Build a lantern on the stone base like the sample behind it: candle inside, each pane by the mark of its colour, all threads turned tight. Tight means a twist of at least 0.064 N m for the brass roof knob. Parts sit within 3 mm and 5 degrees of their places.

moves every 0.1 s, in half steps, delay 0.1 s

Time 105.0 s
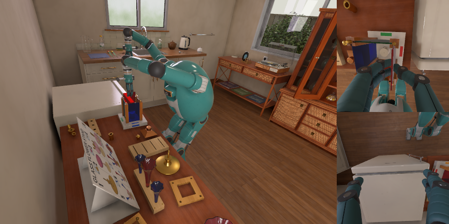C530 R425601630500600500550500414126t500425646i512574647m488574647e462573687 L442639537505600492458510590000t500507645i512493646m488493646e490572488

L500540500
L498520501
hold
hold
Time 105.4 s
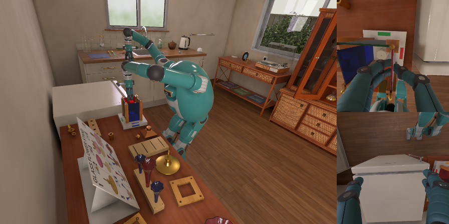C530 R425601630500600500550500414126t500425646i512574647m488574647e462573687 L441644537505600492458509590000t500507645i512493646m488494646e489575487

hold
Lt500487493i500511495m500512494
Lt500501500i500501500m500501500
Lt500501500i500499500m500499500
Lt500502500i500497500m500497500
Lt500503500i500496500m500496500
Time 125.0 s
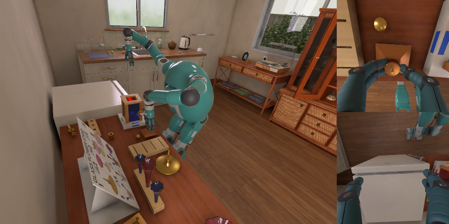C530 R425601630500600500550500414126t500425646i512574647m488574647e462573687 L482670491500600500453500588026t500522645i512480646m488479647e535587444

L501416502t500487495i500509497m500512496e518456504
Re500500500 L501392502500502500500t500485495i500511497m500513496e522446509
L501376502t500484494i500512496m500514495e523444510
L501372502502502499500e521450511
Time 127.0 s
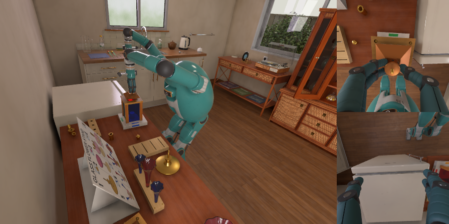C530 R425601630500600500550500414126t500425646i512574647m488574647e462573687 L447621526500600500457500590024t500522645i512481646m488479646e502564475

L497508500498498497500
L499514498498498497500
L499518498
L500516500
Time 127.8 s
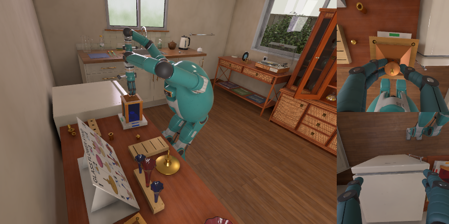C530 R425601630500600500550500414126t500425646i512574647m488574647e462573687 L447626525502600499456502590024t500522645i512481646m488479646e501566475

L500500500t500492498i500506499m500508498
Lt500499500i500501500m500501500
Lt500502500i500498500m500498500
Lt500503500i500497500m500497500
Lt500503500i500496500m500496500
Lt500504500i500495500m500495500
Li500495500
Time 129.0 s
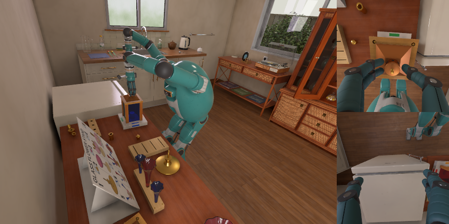C530 R425601630500600500550500414126t500425646i512574647m488574647e462573687 L447626525502600499456502590038t500528645i512473646m488472647e501566475

L503454498
L504440489500498500500
L512442466500494500500
L525454433500492500500e546476465
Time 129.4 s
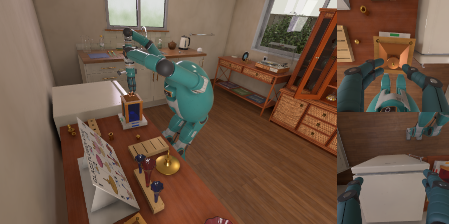C530 R425601630500600500550500414126t500425646i512574647m488574647e462573687 L447617525502600499456502590039t500529645i512473646m488472647e502563476

L534472406500490500500e562490443
L539488390500488500500e571506431
L542500383500488500500e572510436
L542500383500488500500
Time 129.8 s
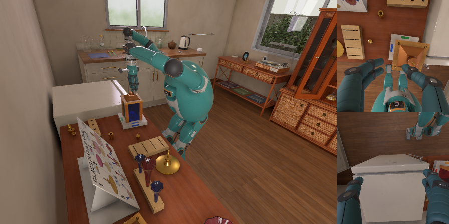C530 R425601630500600500550500414126t500425646i512574647m488574647e462573687 L454610507501600499449501586039t500529645i512473646m488472647e514561465

L540510387500488500500
L537528394500488500500
L530558414500488500500
L519588443500488500500
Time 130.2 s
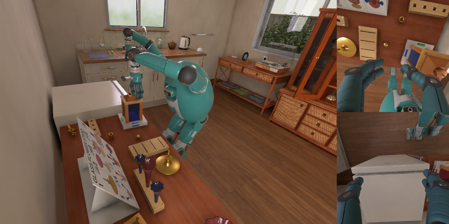C530 R425601630500600500550500414126t500425646i512574647m488574647e462573687 L463613482501600500442501581039t500529645i512473646m488472647e530565453

L509608468500488500500e519536478
L502618486498488501500
L500622497498488501500
L500624500500488500500
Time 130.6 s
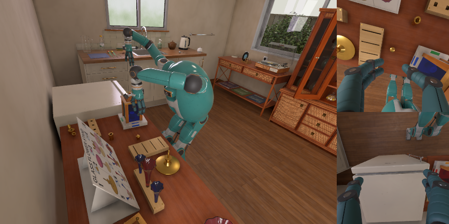C530 R425601630500600500550500414126t500425646i512574647m488574647e462573687 L466635474501600500435500576039t500529645i512473646m488472647e535573447

L497620500500488500500
L497612500500490500500e482540496
L500592500501492502500
L500566500501494502500
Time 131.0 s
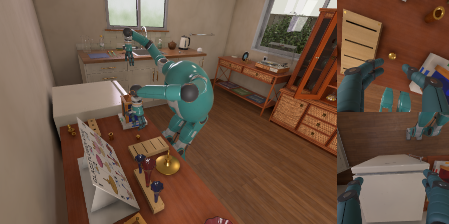C530 R425601630500600500550500414126t500425646i512574647m488574647e462573687 L466660474501600500429501570039t500529645i512473646m488472647e532584446

L500542500
hold
L500502500
hold
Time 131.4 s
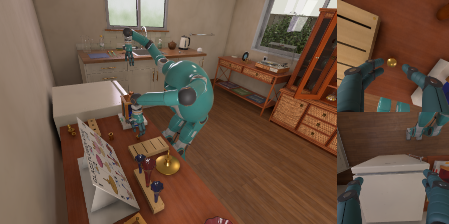C530 R425601630500600500550500414126t500425646i512574647m488574647e462573687 L466670474501600501427500568039t500529645i512473646m488472647e531588445

hold
L500508500498498501500
L500516500
L500526500
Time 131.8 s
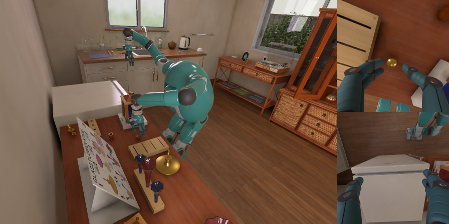C530 R425601630500600500550500414126t500425646i512574647m488574647e462573687 L466671474500600500426500567039t500529645i512473646m488472647e531588445

L500530500
L500526500
L500518500
L500510500
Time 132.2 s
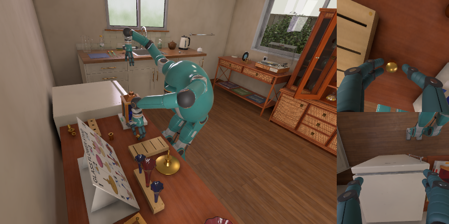C530 R425601630500600500550500414126t500425646i512574647m488574647e462573687 L466677474500600500426500568039t500529645i512473646m488472647e530591445

hold
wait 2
Lt500495500i500505500m500506500
hold
Lt500495500
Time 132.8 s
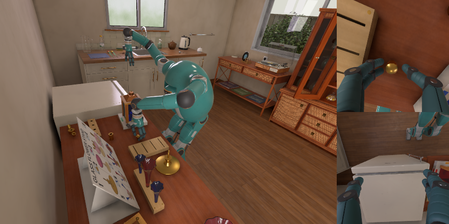C530 R425601630500600500550500414126t500425646i512574647m488574647e462573687 L466678474500600500426500567038t500528645i512473646m488473647e529591445

Lt500495500i500505500m500506500
Lt500495500i500505500m500506500
Lt500495500i500505500m500506500
Lt500495500i500505500m500506500
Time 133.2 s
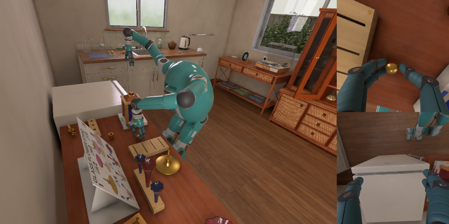C530 R425601630500600500550500414126t500425646i512574647m488574647e462573687 L466678474500600500426500567023t500521645i512480646m488481647e529591445

Lt500500501i500505500m500501499
Lt500501500i500505500m500500499
Lt500495498i500502499m500505498
Lt500489496i500505498m500509498
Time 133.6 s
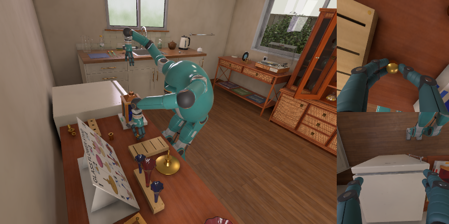C530 R425601630500600500550500414126t500425646i512574647m488574647e462573687 L466678474500600500426500567020t500520646i512483647m488482647e529591445

Li500504498
L500492500t500489496i500506498m500508498
L500476500500496500500t500489496i500507497m500509497
L500454500500484500500t500488496i500508497m500510496
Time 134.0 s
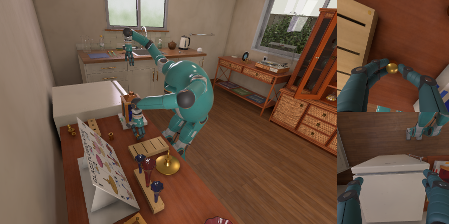C530 R425601630500600500550500414126t500425646i512574647m488574647e462573687 L466677474500600500426500567018t500518645i512484647m488483647e529591445

L501434502500468500500m500511496
L501416502500452500500t500487495i500509497m500512496e511454504
L501400502500440500500t500485494i500510496m500513495
L501390502500434500500
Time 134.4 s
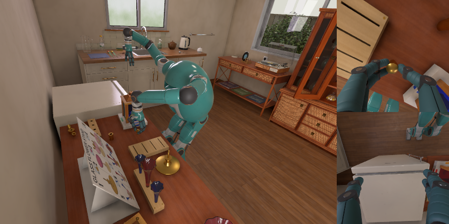C530 R425602630500600500550500414126t500425646i512574647m488574647e461573687 L466661474500600500410500544017t500518645i512484646m488484647e533582446

L500386500500432500500
L500390503502432499500
L496390508502432499500e503448518
L487396522502432499500
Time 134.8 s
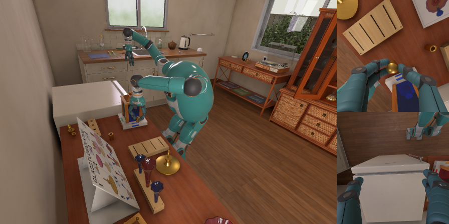C530 R425601630500600500550500414126t500425646i512574647m488574647e461573687 L466640474500600500400500502017t500518645i512484646m488484647e535575447

L474406545500432500500
L464428565499432498500
L453448581499432498500
L448466590502432499500
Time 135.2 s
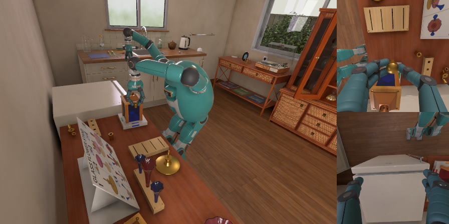C530 R425601630500600501550500414126t500425646i512574647m488574647e462573687 L461620483500600500412500453017t500518645i512484646m488484647e530564454

L447474595500432500500
L454476598500432500500e439466569
L463476603500432500500e449464571
L478480600501436502500e461468565
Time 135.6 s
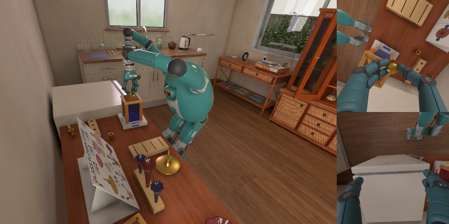C530 R425601630500600501550500414126t500425646i512574647m488574647e462573687 L450614503501600500445500416017t500518645i512484646m488484647e515558467

L493486590501442502500
L502498569500454500500
L504512545500468500500
L503518523500482500500
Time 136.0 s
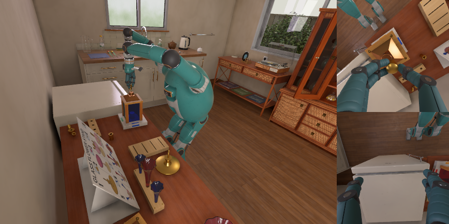C530 R425601630500600500550500414126t500425646i512574647m488574647e462573687 L447611523500600499487499401017t500518645i512484646m488484647e508552480

hold
hold
L500500500501500502500
hold
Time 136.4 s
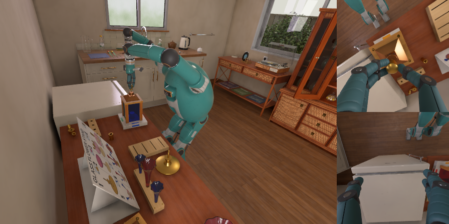C530 R425601630500600500550500414126t500425646i512574647m488574647e462573687 L447613525500600499492499400017t500518645i512484646m488484647e507552480

hold
L500504500501500502500
L500508500
L500514500501500502500
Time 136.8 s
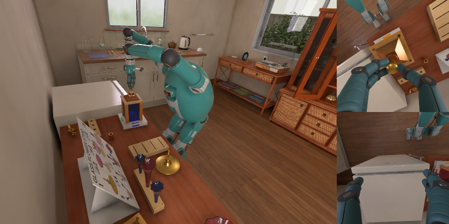C530 R425601630500600500550500414126t500425646i512574647m488574647e462573687 L447614525499600500492500400017t500518645i512484646m488484647e508552480

L500516500
L500514500
L500510500
hold
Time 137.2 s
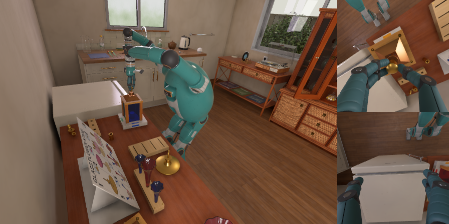C530 R425601630500600500550500414126t500425646i512574647m488574647e462573687 L447617525499600501492501400017t500518645i512484646m488484647e507553479

Li500509497m500514495
L500500500
hold
L500500500500508500500
L500500500498546501500
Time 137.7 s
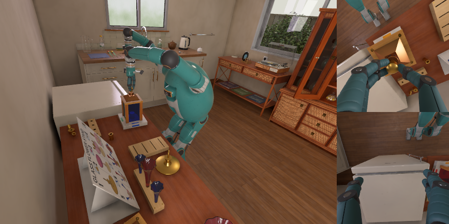C530 R425601630500600500550500414126t500425646i512574647m488574647e462573687 L447618525499600501492501400017t500518645i512484646m488484647e507553479

L500502500498588501500
L500502500500608500500
L499500498500612500500e490522490
L499502498500612500500
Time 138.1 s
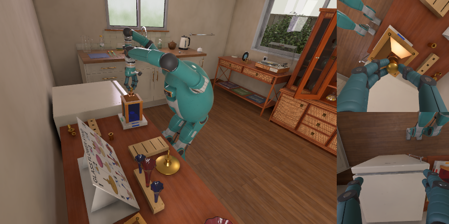C530 R425601630500600500550500414126t500425646i512574647m488574647e462573687 L447618525499600501442500418017t500518645i512484646m488484647e506557476

L500502500500612500500
L500502500500612500500
L500502500500612500500
L498502501500612500500
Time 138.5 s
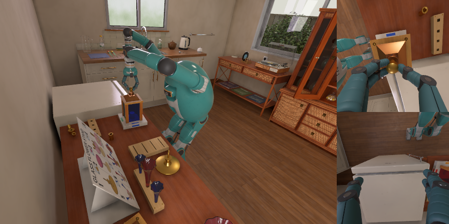C530 R425601630500600500550500414126t500425646i512574647m488574647e462573687 L447618525500600502401501487017t500518645i512484646m488484647e503562474

L498502501500612500500e488518501
L500502500500612500500
L500502500500612500500
L500502500500612500500
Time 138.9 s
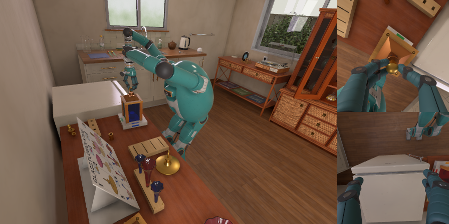C530 R425601630500600500550500414126t500425646i512574647m488574647e462573687 L447618525502600502423501564017t500518645i512484646m488484647e501567474

L500502500500612500500
L502502499500612500500e493514500
L502502499500612500500
L500502500500612500500
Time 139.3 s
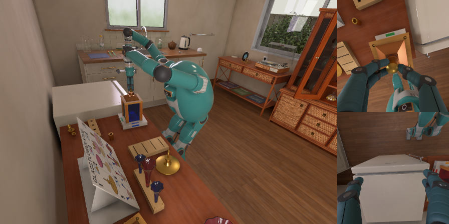C530 R425601630500600500550500414126t500425646i512574647m488574647e462573687 L447618525503600499505501600017t500518645i512484646m488484647e498572474

L500502500500612500500e496508501
L502502499502612499500e501494502
L502502499502612499500
L502502499500612500500e499510496
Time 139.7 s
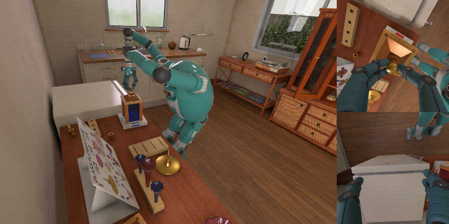C530 R425601630500600500550500414126t500425646i512574647m488574647e462573687 L447618525502600498570500571017t500518645i512484646m488484647e498572474

L502502499500612500500e504492499
L502502499502612499500
L500502497502606499500e499508496
L499502498500568500500
